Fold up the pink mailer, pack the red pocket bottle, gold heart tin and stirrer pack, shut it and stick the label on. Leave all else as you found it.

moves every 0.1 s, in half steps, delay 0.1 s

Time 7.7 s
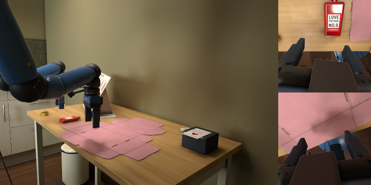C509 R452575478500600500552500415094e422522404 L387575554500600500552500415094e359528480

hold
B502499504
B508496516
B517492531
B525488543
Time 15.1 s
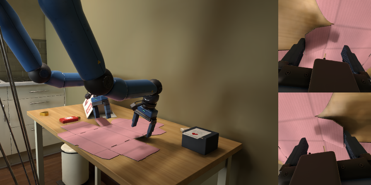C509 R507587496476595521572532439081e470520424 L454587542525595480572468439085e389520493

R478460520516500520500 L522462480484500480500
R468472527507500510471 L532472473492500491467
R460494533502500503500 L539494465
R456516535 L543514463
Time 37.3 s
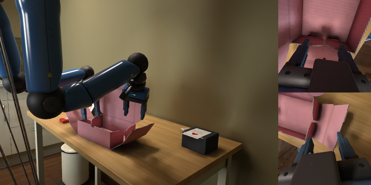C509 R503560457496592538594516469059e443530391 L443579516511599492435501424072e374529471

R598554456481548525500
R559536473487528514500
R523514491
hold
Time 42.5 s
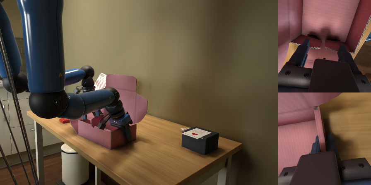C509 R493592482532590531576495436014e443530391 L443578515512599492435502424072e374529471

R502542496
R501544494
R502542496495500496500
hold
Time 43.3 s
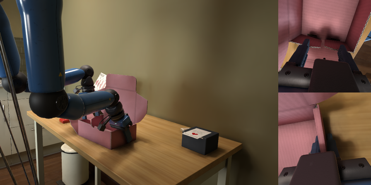C509 R493594482532590530576495435015e443530392 L443578515512599493435502424072e373529471

R502514499498500497500 L472430519510454476500
L457442532501438473500
L445462548492430471500
L438482558485426474500
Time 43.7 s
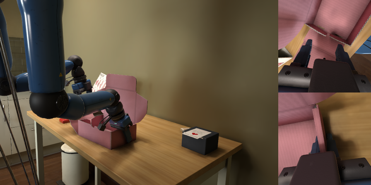C509 R492594482531590531576496435014e443530392 L438564519527596505456517412060e364530464

L436498559478428479500
L439512559473430485500
L442522557466430490500
L446530555462430497500
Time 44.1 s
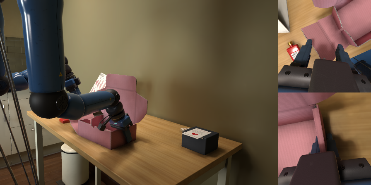C509 R492594482531590530576496435014e443530391 L423561532540591511518504402060e360530460

L447534554461434503500
L449536553461440510500
L451540549463450513500
L472548529473474517500
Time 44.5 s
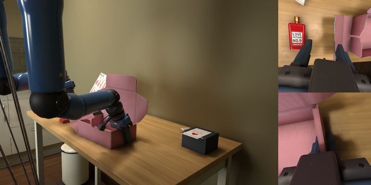C509 R492594482531590530576496435014e443530391 L411568543535594502563478426060e364530469

L502550503481496515500
L548524464490502510500
L578494434
L567480442
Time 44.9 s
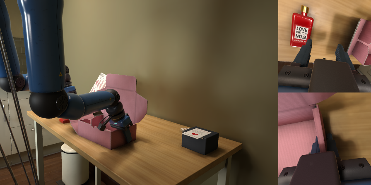C509 R492594482531590530576496435014e443530391 L411577544526596491573474437060e367529476

L541480464
L542476466
L554472455500502500510
L564480448
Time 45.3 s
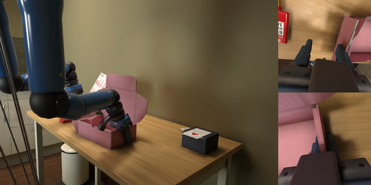C509 R492594482531590530576496435014e443530391 L423571534526596491574474437059e367530472

L567498446
L567510446
L567520446
L554530455
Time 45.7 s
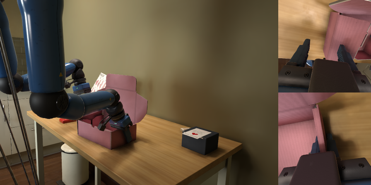C509 R492594482531590530576496435014e443530391 L436569522525596491573475437070e369530470

L543536468502500499487
L531542486512498499500
L524546500524496500479
L517546510536494502500
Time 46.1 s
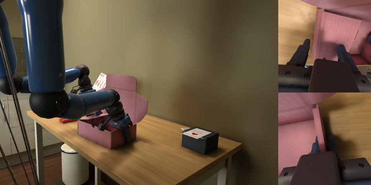C509 R492594482531590530576496435014e443530391 L446577514525597495574477436066e369530468

L511544516538496503492
L506542523539498504500
L503544525541498506500
L499536523536500507500
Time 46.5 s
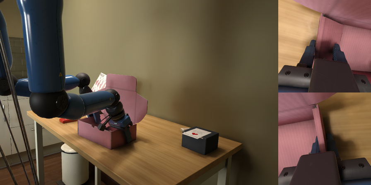C509 R493594482531590530576496435014e443530392 L448586517523595522576497435044e366530464

L498526518528502502460
L496512512516500501460
L497506507507500503490
L497506507507498507490
